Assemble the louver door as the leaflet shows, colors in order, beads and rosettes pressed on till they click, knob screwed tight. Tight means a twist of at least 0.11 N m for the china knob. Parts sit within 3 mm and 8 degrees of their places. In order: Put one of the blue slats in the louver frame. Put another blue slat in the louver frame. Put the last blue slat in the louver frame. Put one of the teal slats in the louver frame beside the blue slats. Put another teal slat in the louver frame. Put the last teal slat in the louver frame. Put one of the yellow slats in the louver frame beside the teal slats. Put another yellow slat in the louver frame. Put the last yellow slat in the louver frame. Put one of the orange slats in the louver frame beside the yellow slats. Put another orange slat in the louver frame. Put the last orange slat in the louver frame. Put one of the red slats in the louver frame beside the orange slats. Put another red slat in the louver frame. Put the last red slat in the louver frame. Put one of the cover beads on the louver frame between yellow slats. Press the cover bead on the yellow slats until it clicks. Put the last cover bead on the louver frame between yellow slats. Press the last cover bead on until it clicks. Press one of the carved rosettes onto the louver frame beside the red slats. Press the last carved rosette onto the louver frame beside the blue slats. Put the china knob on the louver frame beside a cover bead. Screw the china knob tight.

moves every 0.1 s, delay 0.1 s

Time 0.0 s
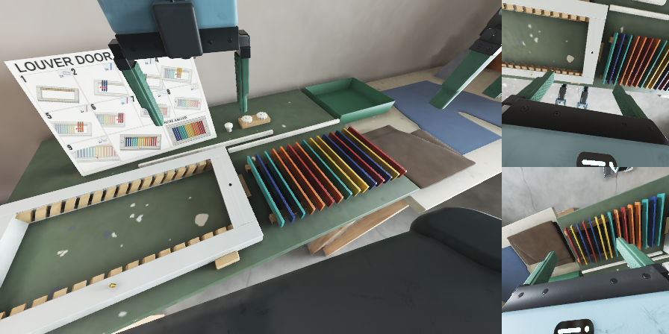C550 R587532315501600500404500473110e634497257 L483532305500600500596500527110e417492266

hold
B500502501
B500507503
B500514506
B499521510
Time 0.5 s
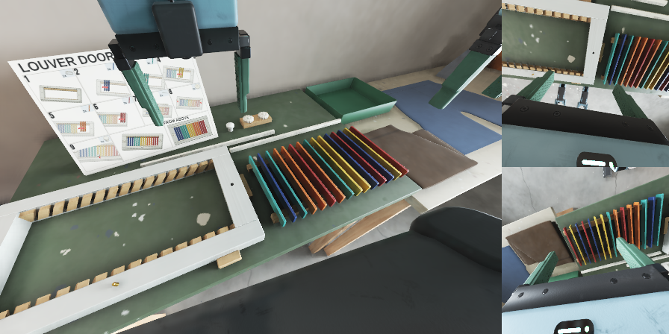C550 R586532315500600499404500472110e634497257 L483532305499600500596501527110e416492266

B499527512
B499531514
B499532514
B499532515
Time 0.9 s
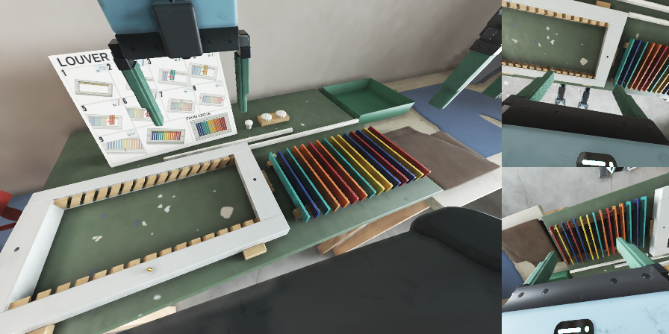C550 R587532315501600500404500473110e636497257 L483532305500600500596500527110e419492267

B499531514
B499529513
B499524511
B500519509
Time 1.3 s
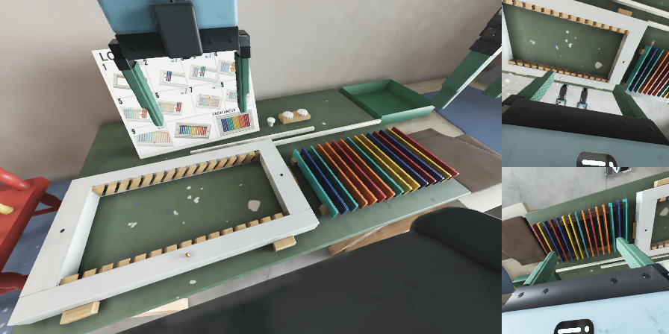C550 R587532315501600500404501473110e635497257 L483532305500600500596500527110e418492266

B500512506
B500505502
hold
hold
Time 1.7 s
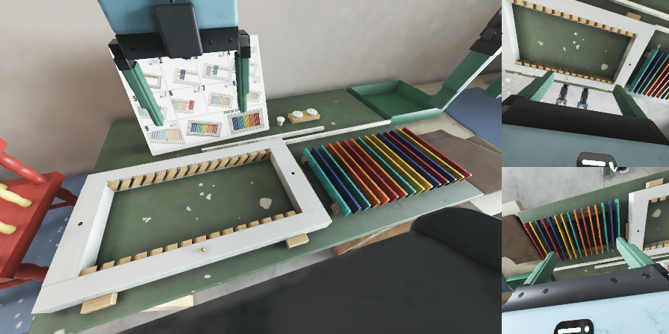C550 R587532315501600500404501473110e634497257 L483532305500600500596500527110e417492266

hold
hold
hold
hold
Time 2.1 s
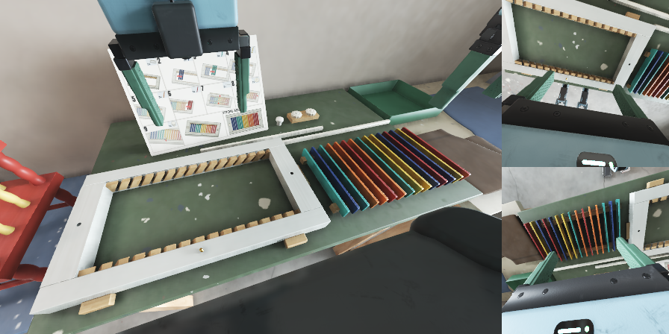C550 R587532315501600500404500473110e634497257 L483532305500600500596500527110e417492266

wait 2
R500500501501500500500
R499501503502499501500
R499502505503498501500
R499502507505497501500
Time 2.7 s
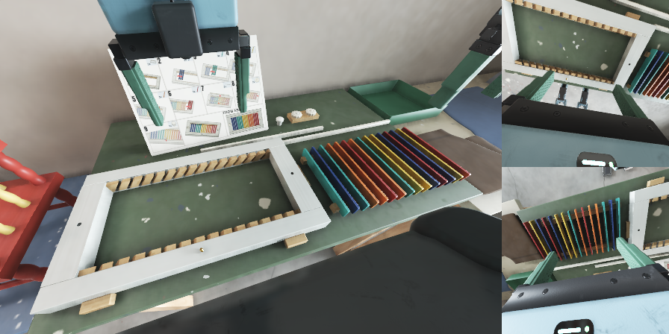C550 R586532316500600501404500472110e635498257 L483532305500600500596500527110e417492266

R498503510507496502500e502503498
R497503512508496502500e502503497
R497503514509495502500e503505498
R496502517511494502500e505508499
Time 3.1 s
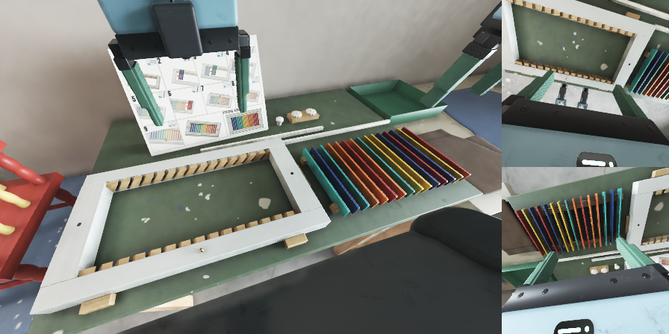C550 R585533320497599512406501466110e636500257 L483532305500600500596500527110e417492266

R496501519513492502500e505509498
R494501520514491502500e505510498
R493499522516491502500e506511498
R491496523518490502500e506512498
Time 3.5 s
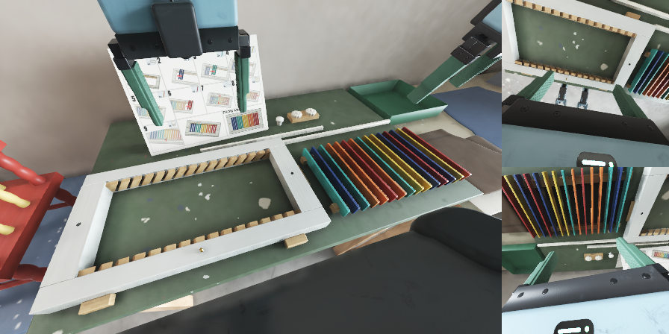C550 R583534329491595531411506455110e638504256 L483532305500600500596500527110e417492266

R489494523519488502500e506513499
R488491524521486501500e506515499
R485487524523485500500e506516500
R482484522524485500500e505516501
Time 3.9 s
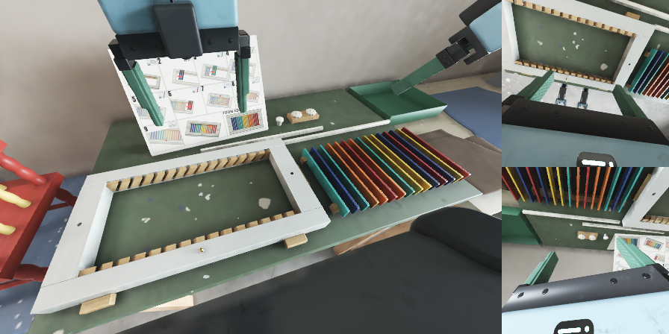C550 R578531339480581555421520442110e640510256 L483532305500600500596500527110e417492266

R479480519526484499500e505517501
R476477516528483499500e505519502
R475474514528484499500e504519504
R477475513526486501500e504519504
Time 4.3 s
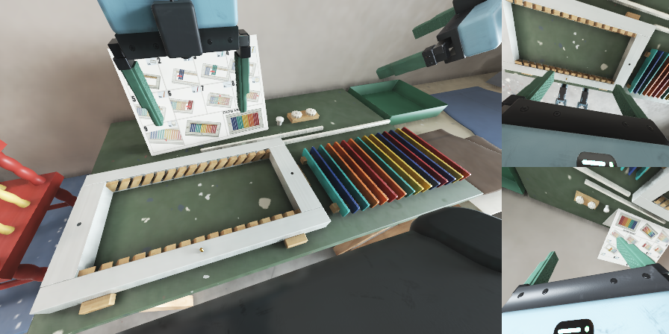C550 R570523347467559574435542437110e642515256 L483532305500600500596500527110e417492266

R481480513523489505500e503519504
R485484515519491509500e502519506
R486489514517491511500e501518506
R485491512515491511500e500518508
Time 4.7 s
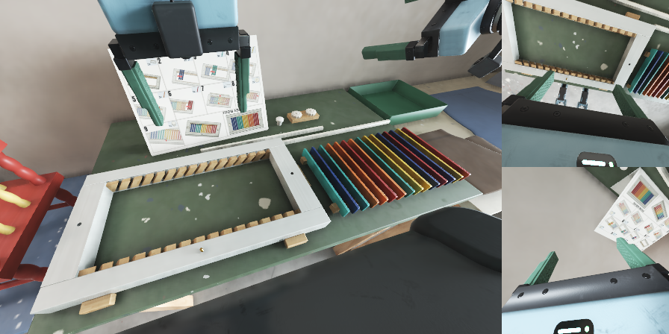C550 R561513353448525582442560445110e643525259 L483532305500600500596500527110e417492266

R484493509514491512500e500519509
R483497505513490512500e500517508
R481499500513487511500
R479502496512486510500
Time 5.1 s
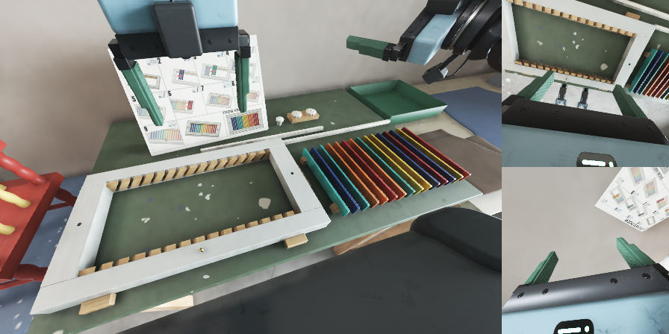C550 R553511356434497575439560448110e643532263 L483532305500600500596500527110e417492266

R477504491512485509500
R474507485512482509500
R473510479511480508500e495513513
R472512472510479506500e495509512
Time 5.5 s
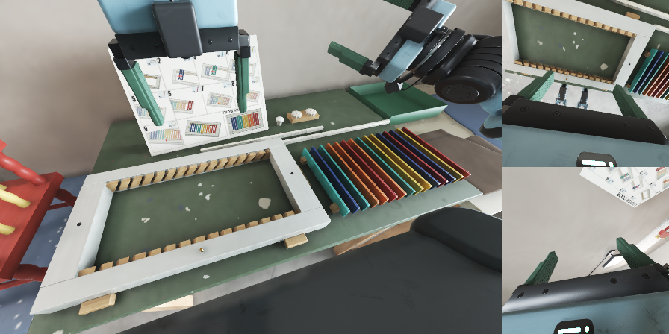C550 R543513351419475554444561444110e641539268 L483532305500600500596500527110e417492266

R472516467510477505500e494510513
R472519460511475503500e492510515
R474515453514474500500e491508515
R477509451517476496500e492503514
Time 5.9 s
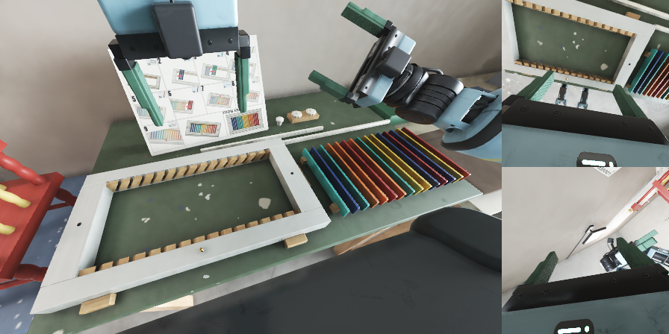C550 R531520335409464518461568438110e637543274 L483532305500600500596500527110e417492266

R481508453519478492500e493498513
R485511457520480489500
R488517460520481487500
R492522465519482485500
